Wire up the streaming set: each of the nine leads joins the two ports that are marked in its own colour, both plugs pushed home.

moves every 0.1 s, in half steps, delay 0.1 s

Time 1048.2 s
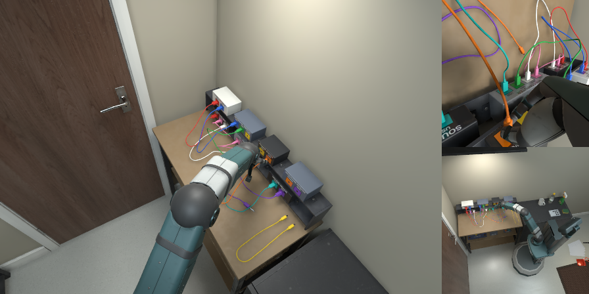C549 R550703408577560520447544572001t516535624i516557626m507545563e491615309

Rt500516494i503483493
Rt500517494i503481492
hold
Rt501523490i504475488
R505500504t501525489i505474487
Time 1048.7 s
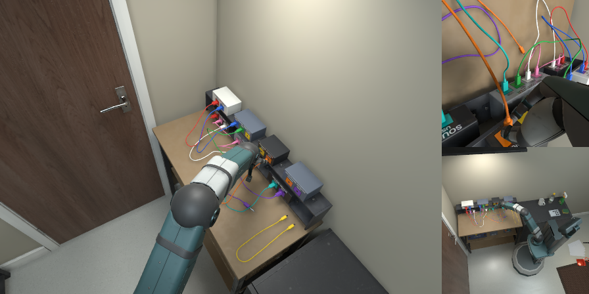C549 R550703408577560520447544573000t516536624i516556626m507545563e491615309

R508500504
hold
R508500504
R509500506
R511500504
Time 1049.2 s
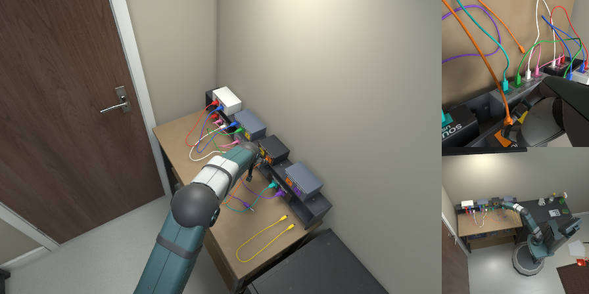C549 R551702408577560520447544573000t516536624i517557626m507545563e492615309

R511502504
R511502504
R512502506
R512500506500502500500
R512502506
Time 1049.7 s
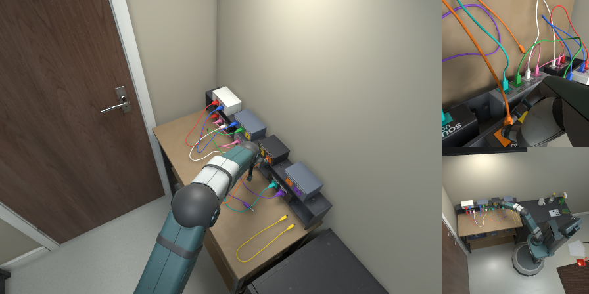C549 R551702408577560519447544573000t516537623i517557626m507545563e492616310

R512502506
R511500504
R511500504
hold
hold
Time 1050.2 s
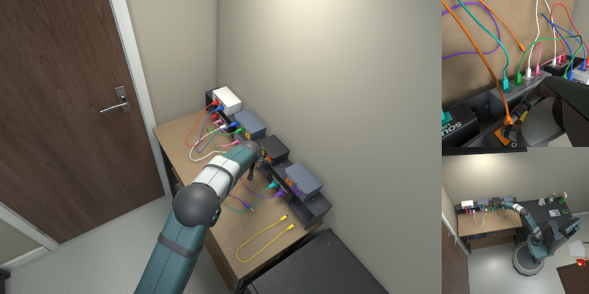C549 R552703409577561519447544573000t516537623i517557626m507545563e492616310

R506500501502500499500
R502500499t500518493i503479491
R500500500t500506498i501492498
Rt500499500i499501500
R502498499t500497500i499503500
R500496500t500495500i499504499
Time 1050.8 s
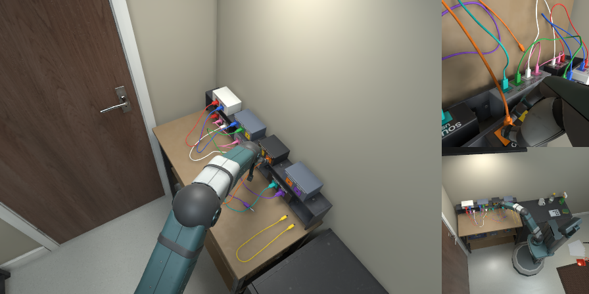C549 R552703408577560519448544573002t516535624i517559626m507545563e492616309

R494492499500500500500t500491501i499508499m500498503
R485486496500498500500t499494501i498507499m500499503
R474472492500496500500i499504500m500499507
R464460489t500497500i500503500m500500504
R454460479502502506500i500501500
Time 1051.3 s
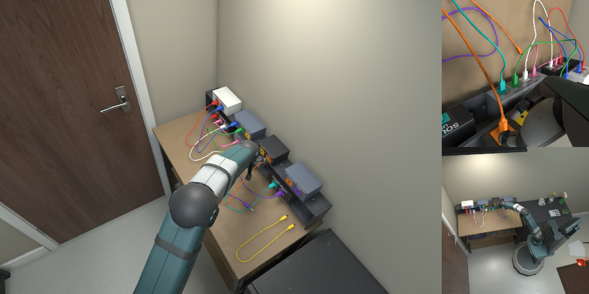C549 R547697407577560521446544572013t515528624i515568625m507544569e489611306

R450464467505510514500t500498500m500500502
R457474460507524522500
R468484457511536532500m500500502
R478498461514544535500m499500502
R487508462513548538500m499500502
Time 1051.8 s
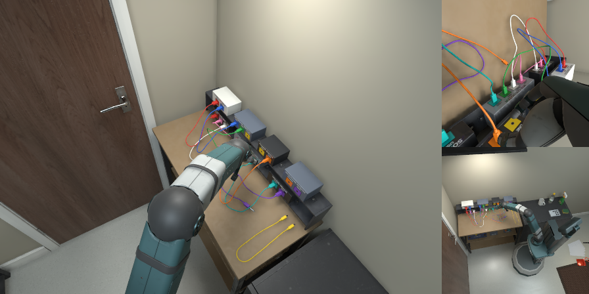C549 R536691397568573511456528585015t515525624i515568625m507544571e483601297

R492514463513550538500m500500502
R496518465514550535500m500500502
R500522467514550535500
R503526468514550535500
R506532468515552534500
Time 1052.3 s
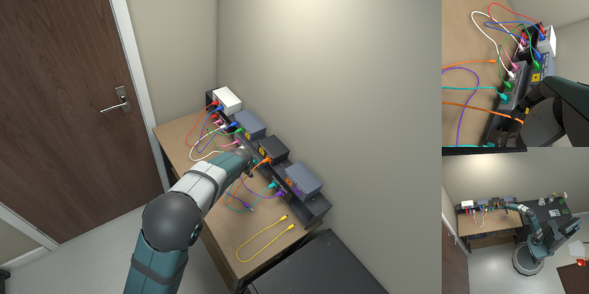C549 R534698386537593495499506600015t515525624i515568625m506543574e484599294

R507536470515550534500
R506538471514548529500
R507540472513544528500
R509542476511540524500
R507546480510534520500
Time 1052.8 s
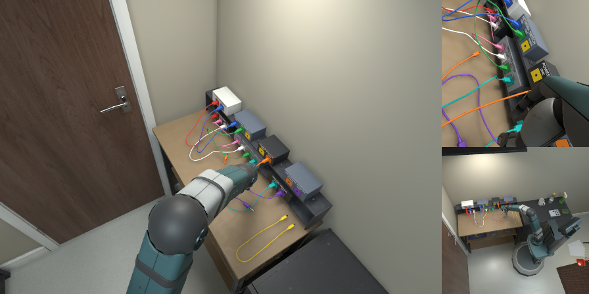C549 R534707379510599497538499593016t515525624i515568625m506543574e487600294

R507548482509528516500
R506548485507522512500
R503544490504514509500
R502536496504508505500
R502520499
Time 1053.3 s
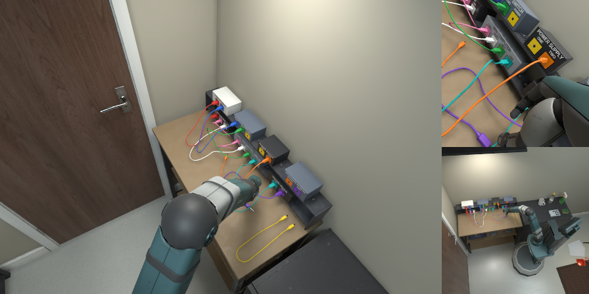C549 R535720376498600502557499582016t515525624i515568625m506543574e491604297

hold
hold
hold
R502526499502508506500
R500552497504516509500
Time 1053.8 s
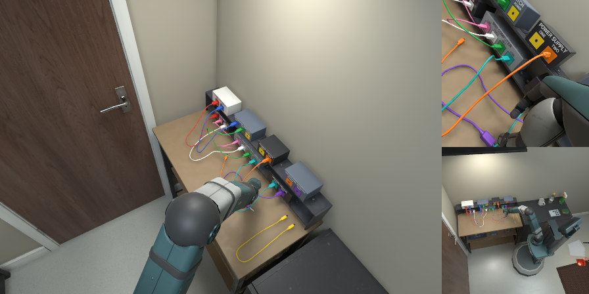C549 R535723376496600504559500581016t515525624i515568625m506543574e492606299

R502560499507516510500
R502558499506514508500
R500550497504510505500
R500538497502506503500
R500526500
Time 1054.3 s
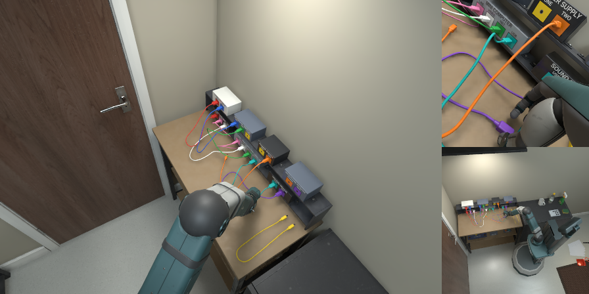C549 R535738375490599509568501573016t515525624i515568625m506543574e497613305

R500518500
hold
hold
Rt500505500i500495500
hold
Ri500495500
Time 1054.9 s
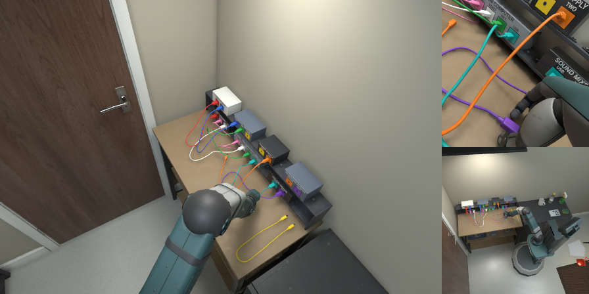C549 R535740376490599509568501573013t515527624i515567625m506543574e497615306

R500502500t499505500i500495500
Ri500495500
Rt500505500i501495500
Rt500506500i501494500
Rt500506500i501494500
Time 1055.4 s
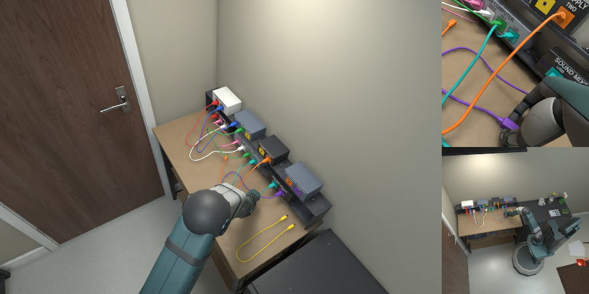C549 R535740375490599509568501573005t515532625i516559626m506543574e497615306

Rt500504499i500497499
Rt501509497i501492497m500500499
R500504500t501514495i502488495m500500497
Rt501516494i502486494
Rt501517495i502486495m500500497
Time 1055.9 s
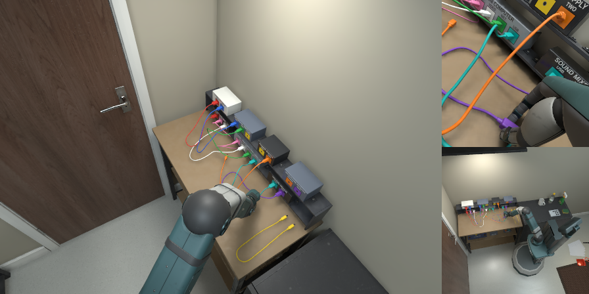C549 R535740375490599509568501573002t515533625i516557625m506544572e497615306

Rm500500497
Rm500500497
Rm500500497
hold
R495502506502498499500m500500497
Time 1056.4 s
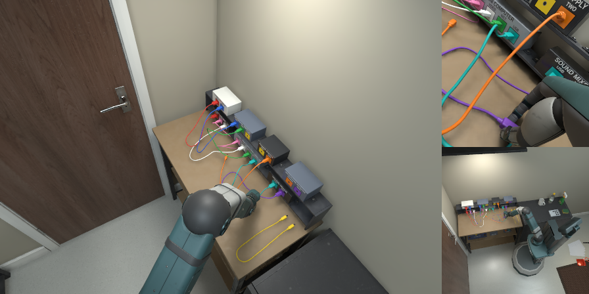C549 R535740375490599509568501573002t515534625i516557626m506544568e497615306

R485500516502496499500
R475494524500494500500
R468482527500492500500i503485494m500500497
R469466516500492500500t502511496i502489496
R478452494t502507498i501493498m500501498
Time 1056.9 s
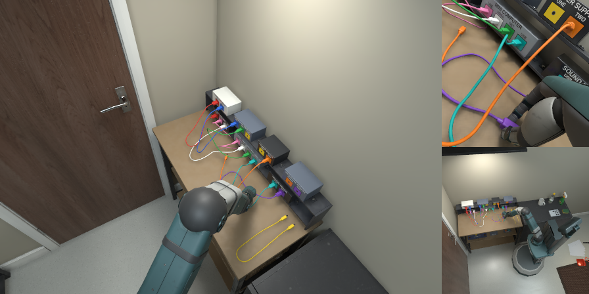C549 R529736380490599508564500577002t515534625i516558626m506544564e494613306

R480452473
R476460461m500501500
R471474454m500500501
R467486450
R468496447
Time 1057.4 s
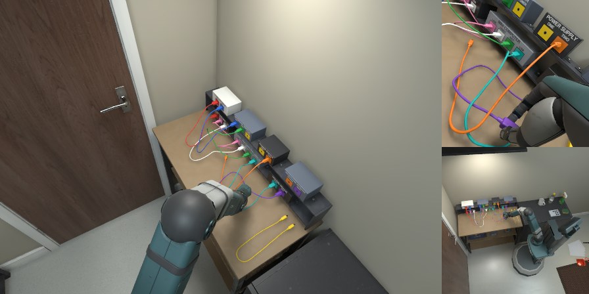C549 R523727371490599509564500577003t516534625i516558626m506545564e488602297

R468504447500500500500
R466512448
R466522451
R469528456500500500500
R473536460
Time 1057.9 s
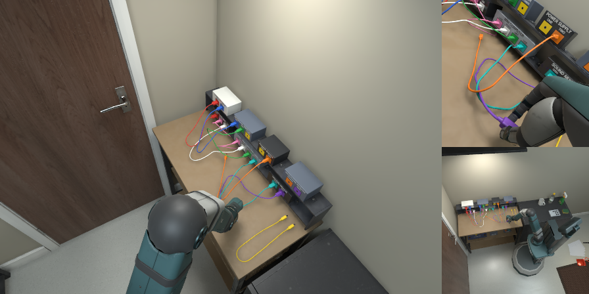C549 R514730357490599509563499577003t516534625i516558626m506545564e486599294

R478538467
R484536479498498501500
R490530487
R494522492t499507498i501492497
R496514495
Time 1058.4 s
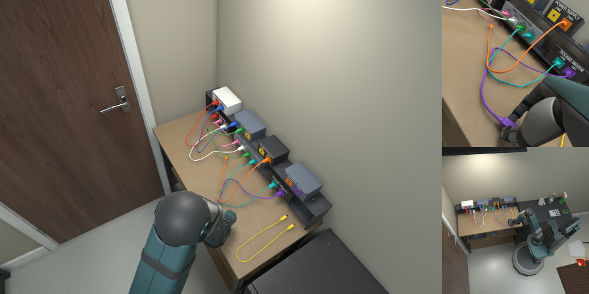C549 R510739350489599509563500578003t516534625i516558626m506545564e488604298

hold
R500506500500500500500t500509498i502490497
Rt500510497i502488496m500500499
Rt500511497i502487496
R498504501496492495500i502488496
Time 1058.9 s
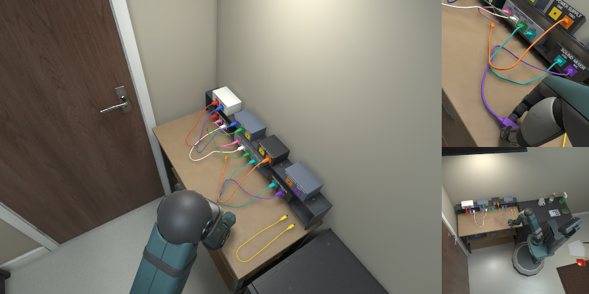C549 R510740350489599509563500578002t516534625i516558626m506545564e488604299

R496504501490478487500t499510497i502489496
R494502502487468482500t499509498i502490497
R492502503486462478500t499508498i501491497
R494504505488460477500t499507498i501492498
R494504505489460476500m500500501
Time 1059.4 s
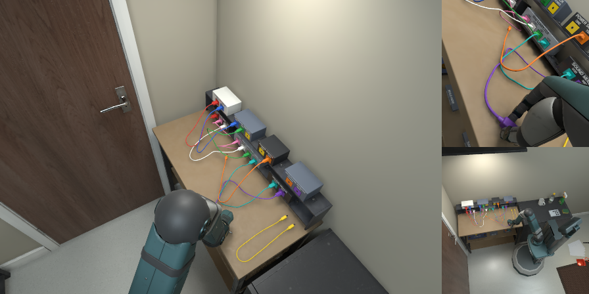C549 R509740350503600499542500591003t516534625i516558626m506545563e487603299

R495506504491460474500t498506498i501493498
R494506502492460473500t499506498m500500502
R492508503494462472500
R494508505496462471500i501494498m500500502
R495508504499462468500
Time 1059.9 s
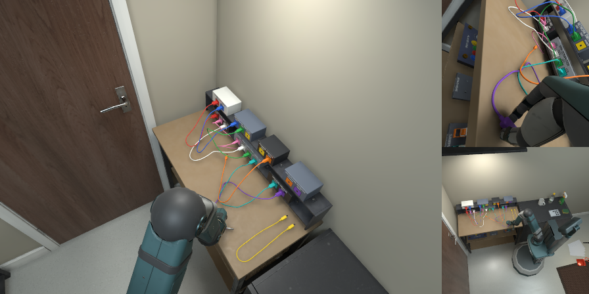C549 R509739351529596498507500600003t515533625i516557626m506545565e485604300

R495508504500464467500
R494510502503466468500
R494510505505468466500
R495510506508470464500
R495510506510470463500
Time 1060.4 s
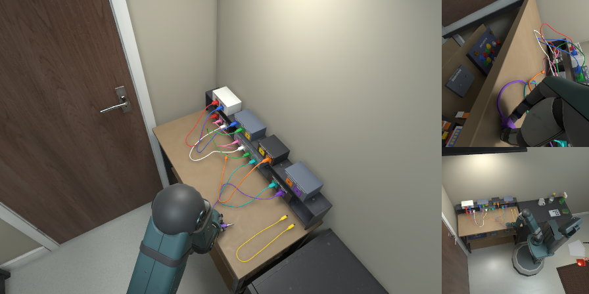C549 R509740352555582514476500597003t514532625i516556625m507545566e485608306

R496510505510472463500
R498510507508474461500
R498508507506476461500
R498506507498476461500i501496499m500499501
R499504508491474462500t501507499
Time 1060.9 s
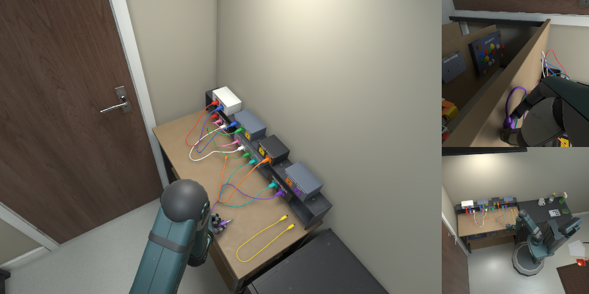C549 R509740354574557536454505588004t514532625i516557625m507545566e486618314

R499504508490474460500
R499504506493480468500
Rm500500501
hold
hold
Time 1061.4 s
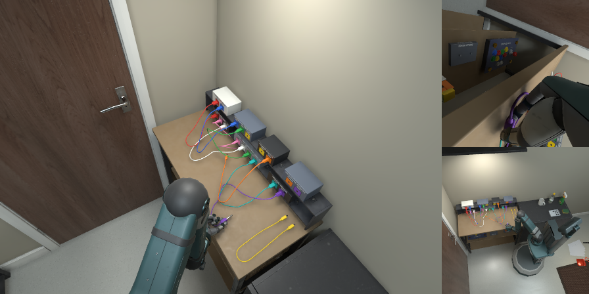C549 R509740356580539545444523579003t514533625i516557626m507544567e486621316

hold
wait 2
Rt502508498i500494498
R501498502t503513496i502489496
R503482500499500498500t503518494i502484494m500500498
R507464500498500497500t502512497i502490497m500500497
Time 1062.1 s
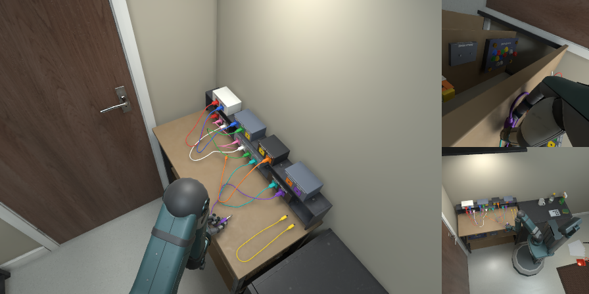C549 R509739356580539545444524579002t515534625i516557625m507544567e485619315

R519448498495502496500
R532438499490504497500m500500497
R546432498485504494500m500501498
R562428499481504492500
R573430501480506493500
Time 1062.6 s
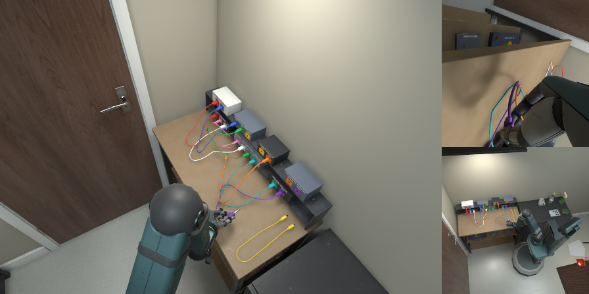C549 R519722356583539539448535578002t515534625i517558626m507545563e483602298

R583434501477506492500t502512496i501488495
R590440503477504492500t502514495i502486494m500500499
R592446506478504494500t502516495i502484494
R592454509479504496500t502518493i503482493
R591464512480504497500t503520492i503481492
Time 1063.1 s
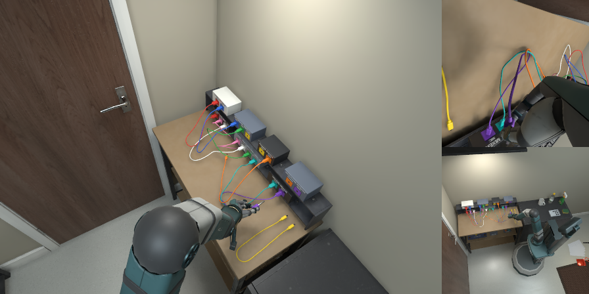C549 R542707357587541527453553570002t515534625i516557625m507545563e484593284

R585476514484504499500t503522492i504479491
R575484517489504498500t503522492
R563492518492502499500
R553498518494502499500
R540504517t502516495i503484494
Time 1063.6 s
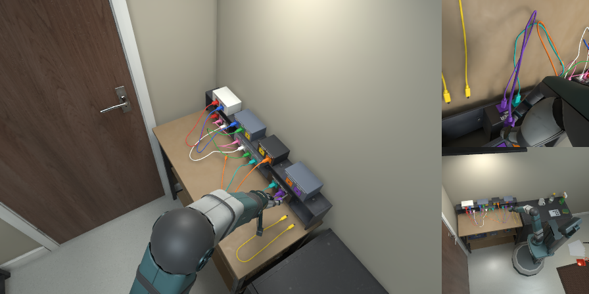C549 R561703362588543520455561565002t515534624i516557625m507545562e491597287

R530504513500502500500t502510497i502490497
R516502508
hold
Ri501489496
hold
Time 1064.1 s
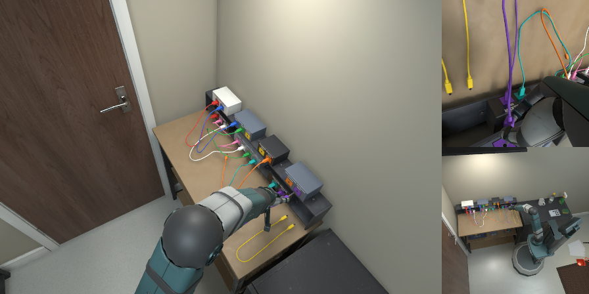C549 R565703364588543519456561566002t516534624i516558626m507545562e493599288

hold
hold
R501500502498500501500
R505500504495500504500
R506500505493502508500
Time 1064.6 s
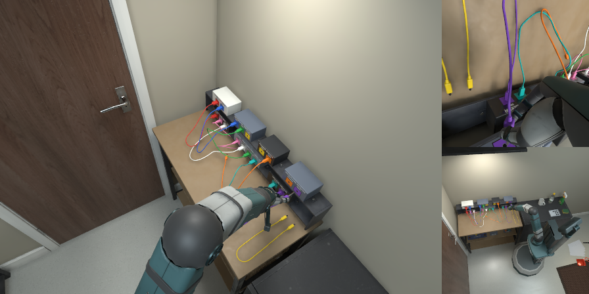C549 R566703364588544519455562565002t516534625i516558626m507545562e493599289

R508500507493502508500
R508498507493502508500
R509498506493502508500
R509500506495502506500
R508500504
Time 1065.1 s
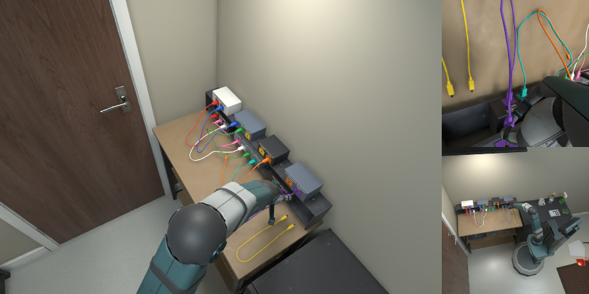C549 R568704366585551514452563562002t516534625i516558626m507545562e495601290

R508498504498500501500
R508498504
R508500504
R506500505
R506500505
